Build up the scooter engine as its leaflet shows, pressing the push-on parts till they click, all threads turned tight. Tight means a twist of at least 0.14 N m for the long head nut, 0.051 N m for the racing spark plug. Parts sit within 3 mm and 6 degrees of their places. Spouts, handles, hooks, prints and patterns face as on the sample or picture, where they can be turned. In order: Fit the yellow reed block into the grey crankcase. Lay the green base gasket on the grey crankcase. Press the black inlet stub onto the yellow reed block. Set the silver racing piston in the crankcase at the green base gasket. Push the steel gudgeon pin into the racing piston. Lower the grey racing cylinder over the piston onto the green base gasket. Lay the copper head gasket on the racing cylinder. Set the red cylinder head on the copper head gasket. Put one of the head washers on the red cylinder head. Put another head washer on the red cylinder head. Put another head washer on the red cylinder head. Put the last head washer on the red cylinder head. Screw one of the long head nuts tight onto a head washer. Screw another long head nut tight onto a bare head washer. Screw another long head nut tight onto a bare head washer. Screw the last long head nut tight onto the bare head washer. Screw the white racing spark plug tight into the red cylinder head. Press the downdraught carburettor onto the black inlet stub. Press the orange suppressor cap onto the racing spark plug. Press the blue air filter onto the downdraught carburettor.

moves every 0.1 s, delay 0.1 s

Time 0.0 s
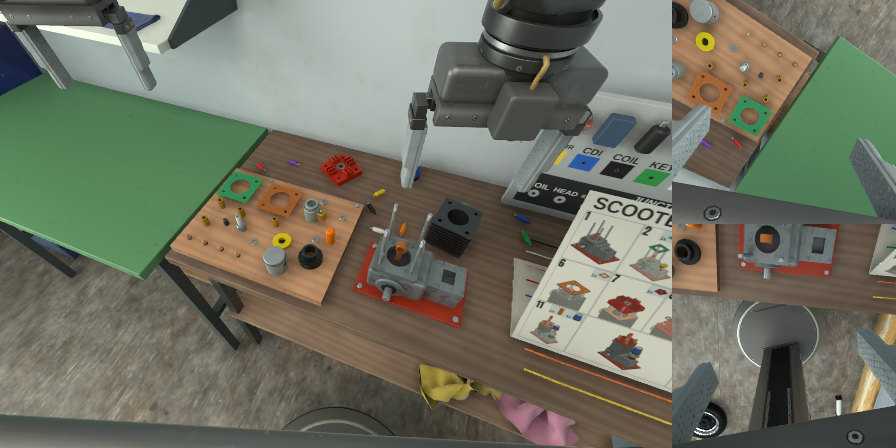C553 R531559311500600500600500496110e580465270 L416558356500600500400500503110e394486297

hold
B499500495
B497500482
L501500500 B495500463
R502500499 L503499500 B492500446
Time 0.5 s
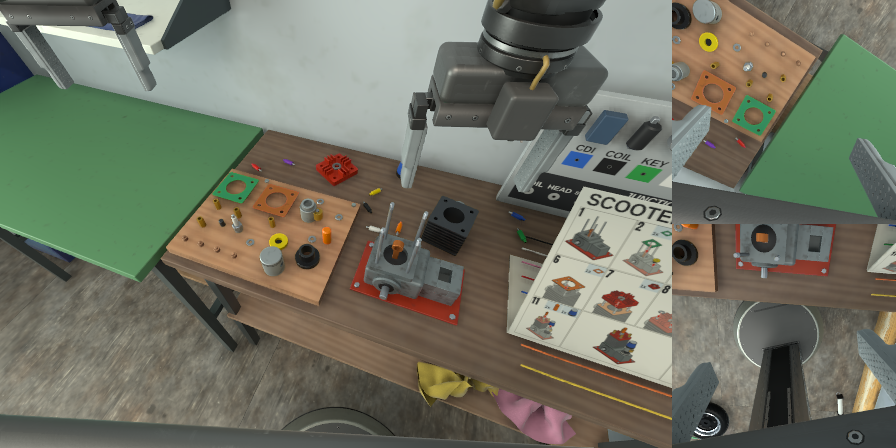C553 R531559311500600500600500496110e581465270 L416558356500600500400500503110e395486296

R504500499 B490501435
B489501430
L501499499 B490501431
B491501440
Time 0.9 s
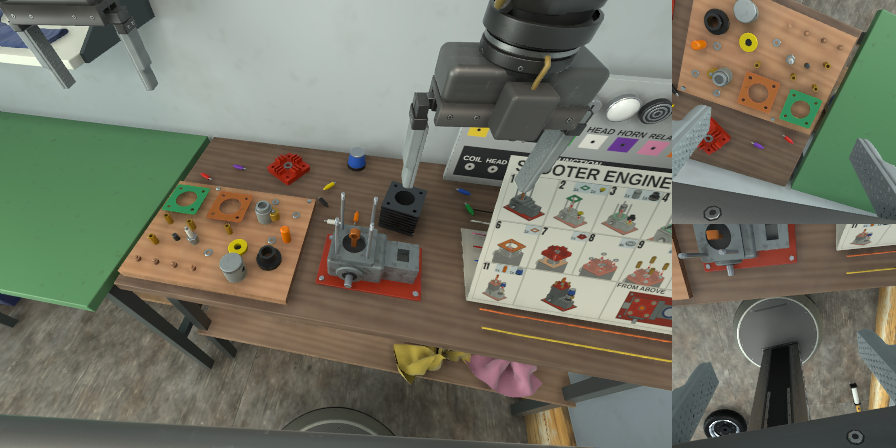C553 R531559311500600500600500496110e580465271 L417557356500600500400500503110e394486297

B493500452
B495500470
R498500500 L498500500 B498500486
R498500500 L497500499
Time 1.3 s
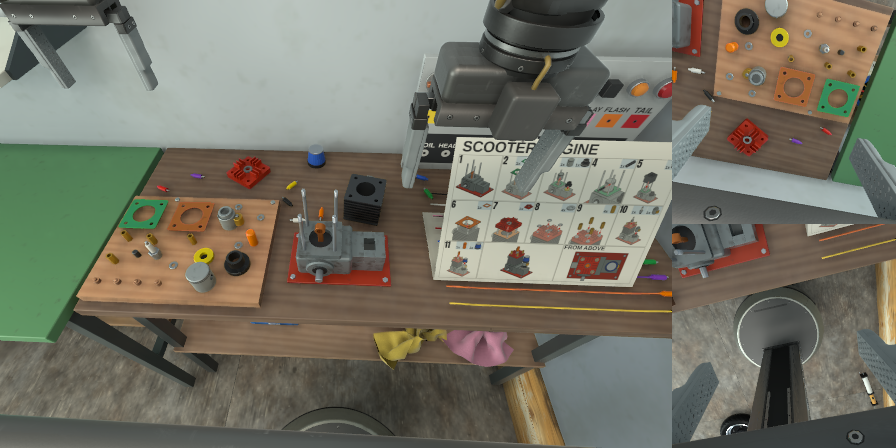C553 R531559311500600500600500496110e580465271 L417557356500600500400500503110e395486297

hold
hold
hold
hold
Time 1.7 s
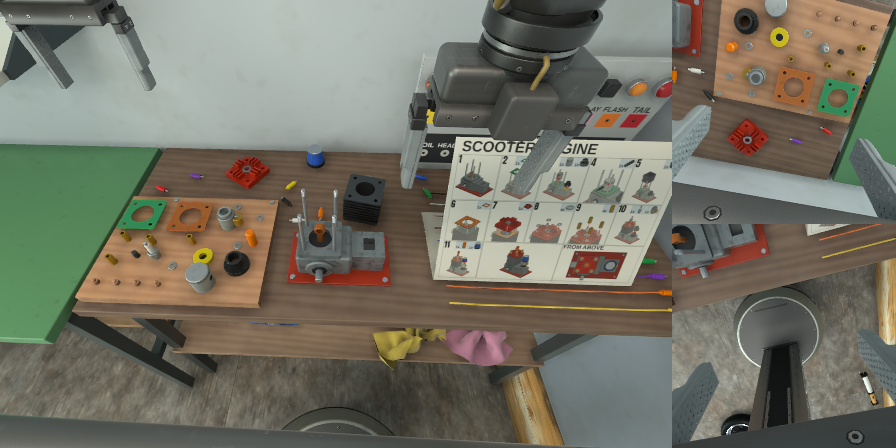C553 R531559311500600500600500496110e581465270 L416558356500600500400500503110e395486297

L502511498500503500460
L502524496500506500460
L501540494500508500460
L501550492500509500500
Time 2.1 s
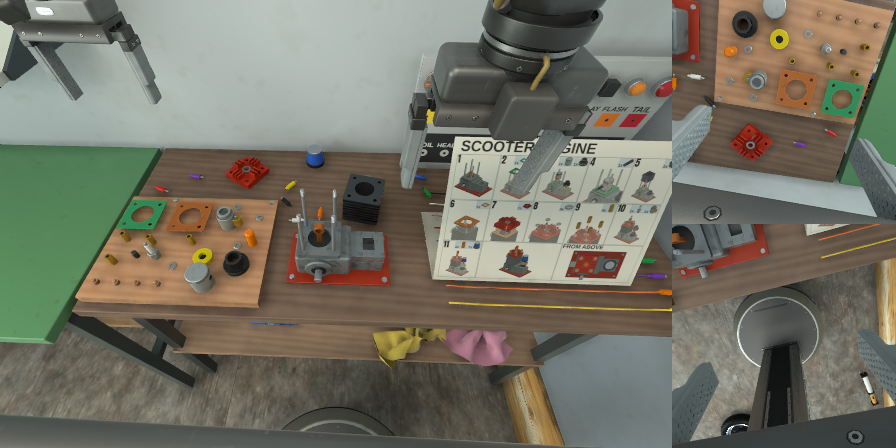C553 R531559311500600500600500496110e580465271 L417566355500600500401500510095e390490298

L503555491500509500462e481525510
L505556491500508499500e482529513
L505556491500508499500e482534515
L504555491500508500500e482540516
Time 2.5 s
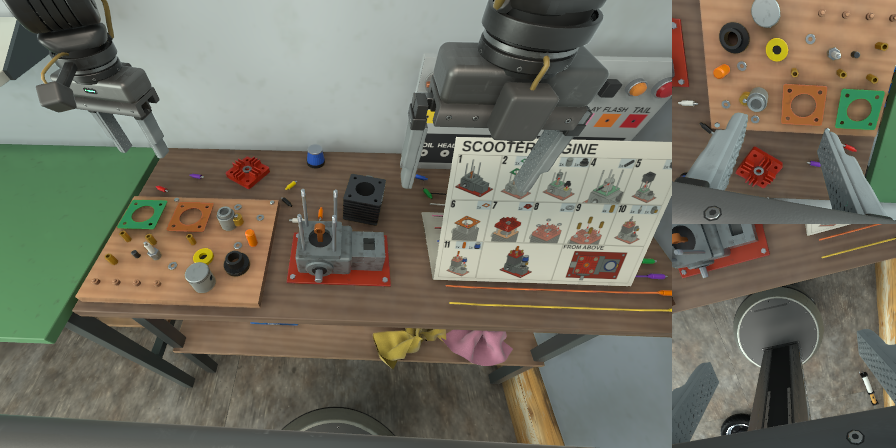C553 R531560311500600500600500496110e580465271 L418589351500600500402500522057e382502304

L503555491500508500500e486541516
L503556491500508500500e490539515
L504556491500508500500e491541515
L504556491501508500500
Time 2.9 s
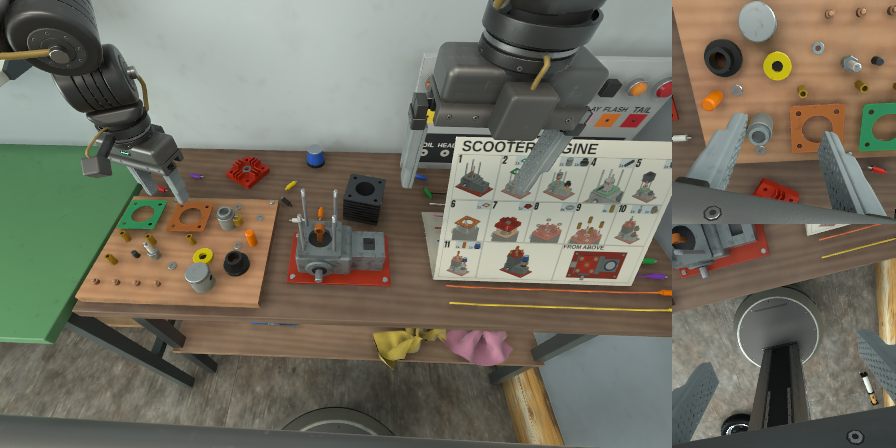C553 R531559311500600500600500496110e580465270 L420612348500600500406500533057e378518310

L504556491500508500500
L503555492500508499500e498541511
L503554493500509499500e499542510
L502549494501508500500e500537508
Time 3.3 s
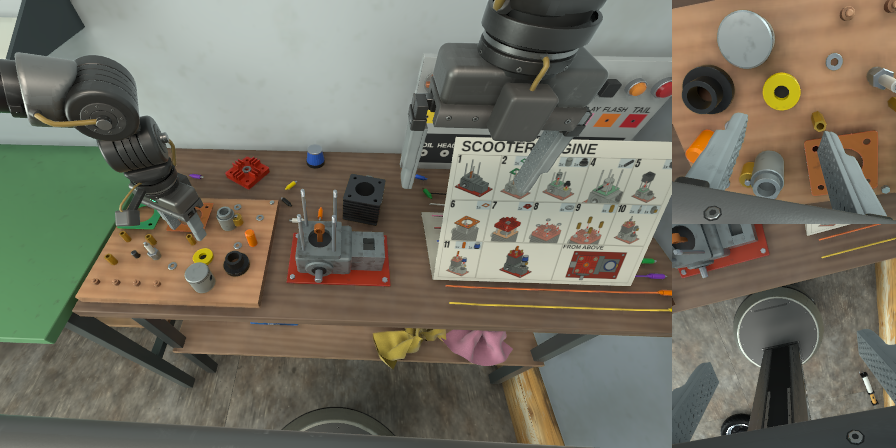C553 R531559311500600500600500496110e580465270 L421635344500600499410500544057e377535315

L502538495501508500500
L501526497500508500500
L501513499e499513501
hold
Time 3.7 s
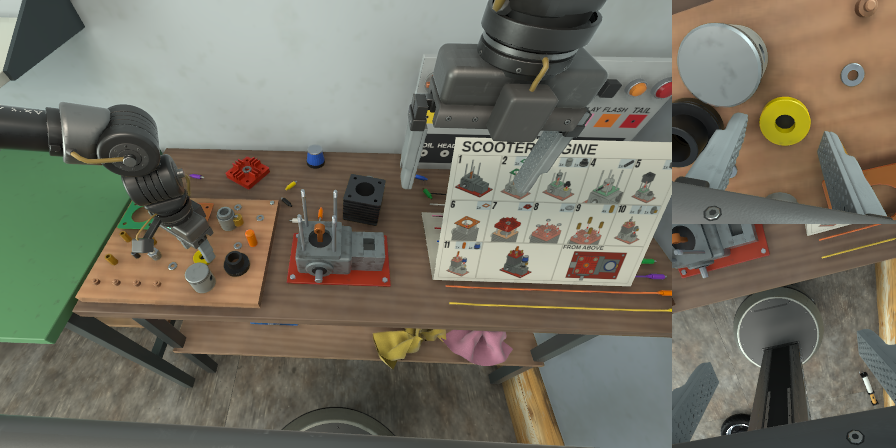C553 R531560311500600500600500496110e580465271 L422647343500600500415500553057e378544317

L500500500
hold
hold
L499506501
L499512501
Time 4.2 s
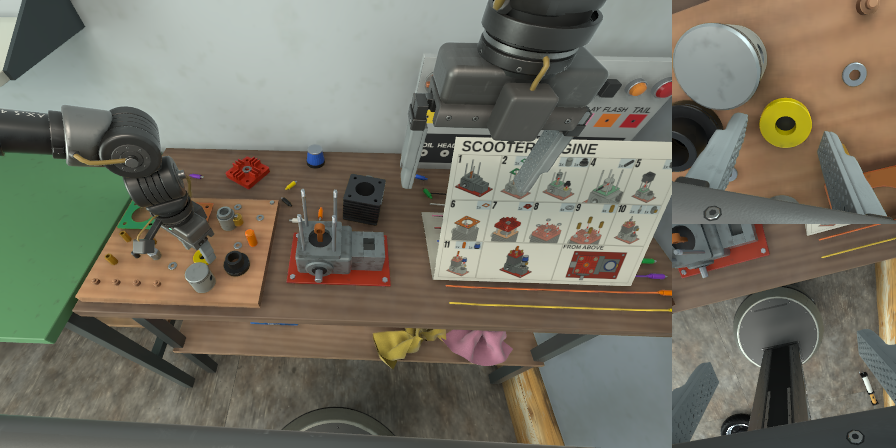C553 R531559311500600500600500496110e580465271 L422647343500600500415500553057e378545317

L499515501
L500512500
L500506500
hold
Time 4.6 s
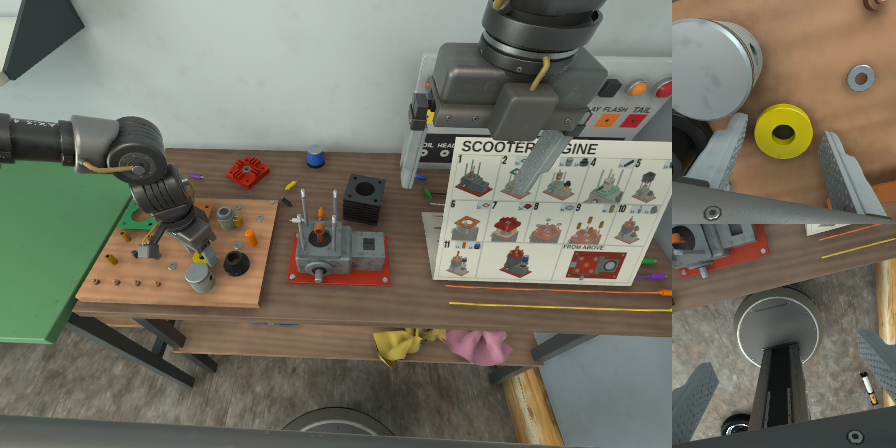C553 R531559311500600500600500496110e580465270 L421652343500600500415500553057e378548317

hold
L500500500501500500481
hold
L500500500500500500500
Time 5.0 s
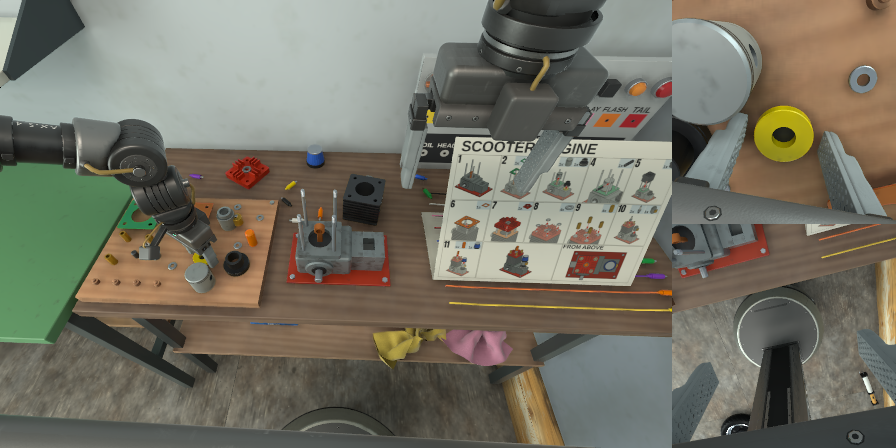C553 R531559311500600500600500496110e580465271 L421652343500600501415500553053e378548317

hold
hold
hold
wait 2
R509505502500507500500e510505506 L500488500
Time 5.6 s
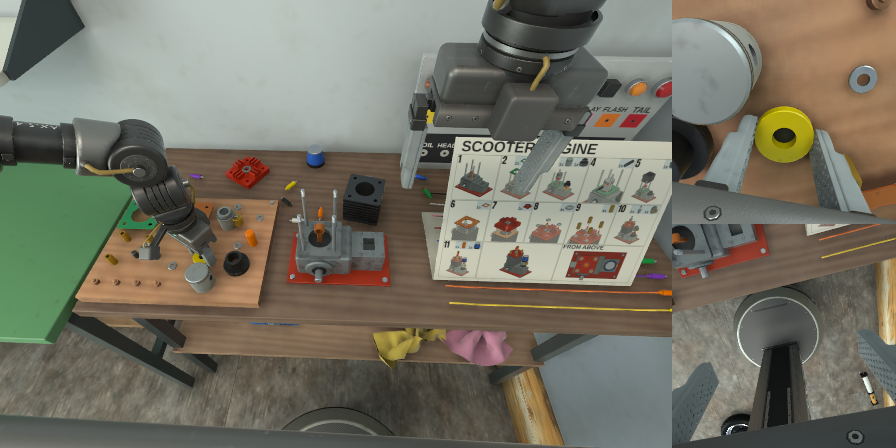C553 R531559311500600500600500496110e580465271 L421652344500600500415500553042e378548317

R521511504500514500500e523512513 L500474500
R534517507500517500500e537520521 L504459500
R543521510500517500500e546528525 L509452500
R548524511500517500500e551535526 L515449500
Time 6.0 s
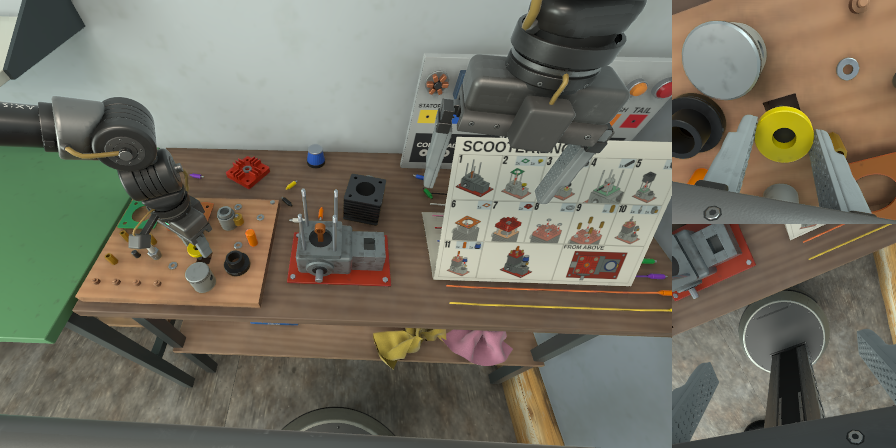C553 R543565314500600500597500475110e594472278 L423638344500600501415500553042e377539316

R549526511500517500500e551539521 L522450500
R548525511500517499500e544534512 L531454501
R548525511500518499500e540532506 L537458501
R548524511501518499500e538532503 L544462501
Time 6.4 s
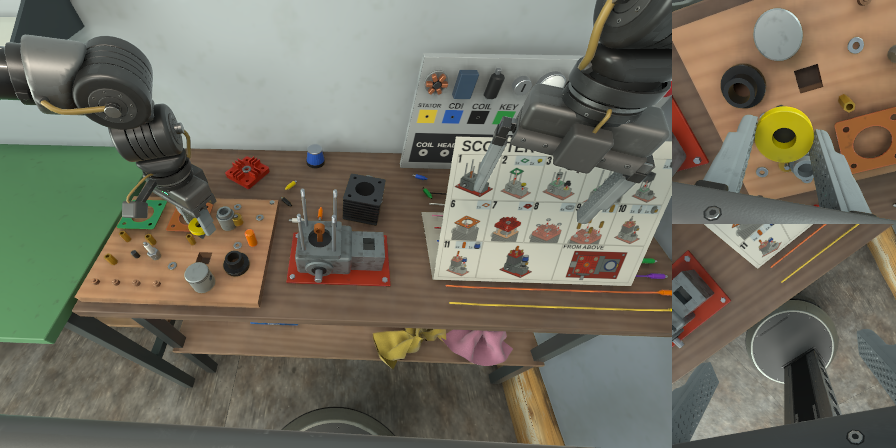C553 R562576318500600499588500453110e612487284 L434619344500600500415500553042e384526317

R548525511501517500500e535530499 L549466501
R546524511500517500500 L554470501
R542522509500517500500 L556473501e549474510
R532516507500517499500 L556477502e553472506
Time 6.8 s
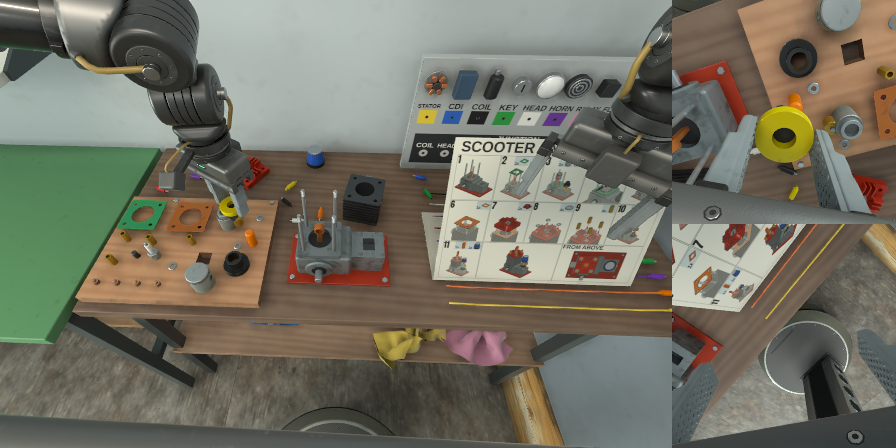C553 R580586323499600500574500433110e625498283 L455606345499600500415499553042e401517323

R522511505501516499500 L556479502e553477505
R511505502501511499500 L557483501e552487505
R503501501 L557486501e552493505
L556492501e552497503
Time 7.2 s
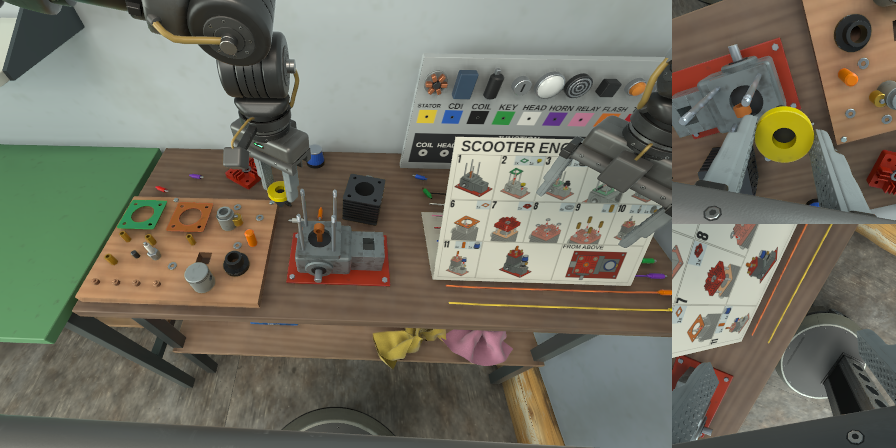C553 R586589324500600500562500422110e628501282 L478599346499600500415499553042e424510325

L554497502e551501502
L552505502e550507501
L548512501e547512501
L542522501e542518502
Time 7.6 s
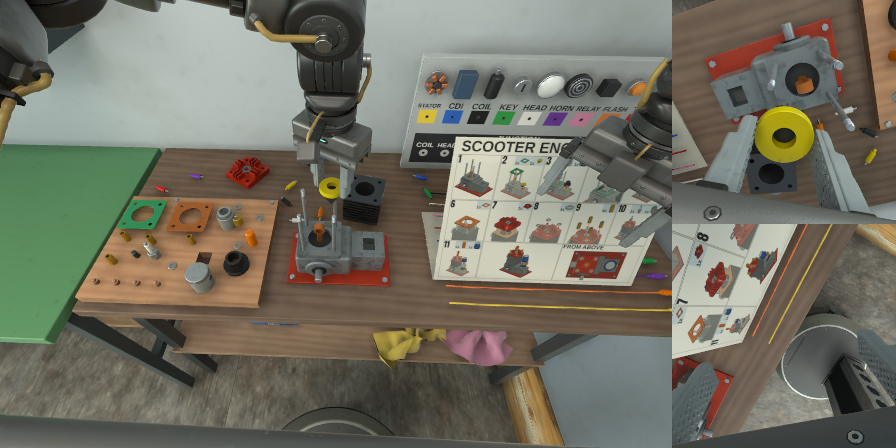C553 R586588324500600500563500422110e628501282 L499600347499600500415500553042e444512326

L536530501e537525504
L528539501e529533506
L522545501
L515550501
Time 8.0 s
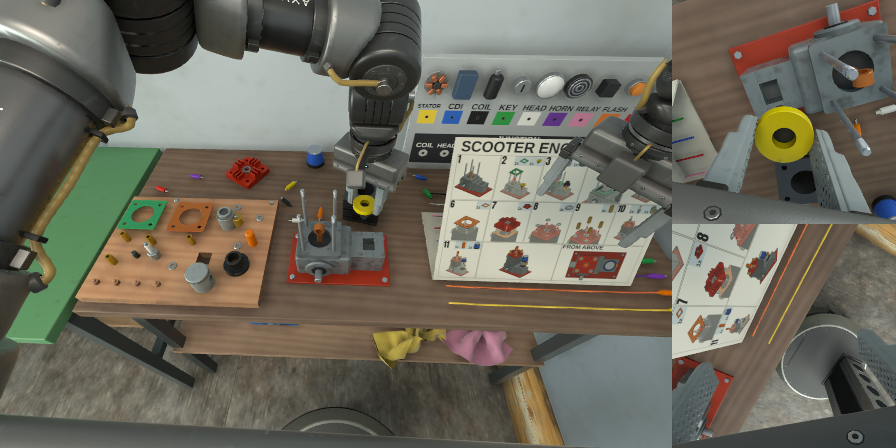C553 R586589324500600500563500422110e628501282 L512615347499600500415500553042e457524328

L509549501
L504540500
L502529500
L500515500
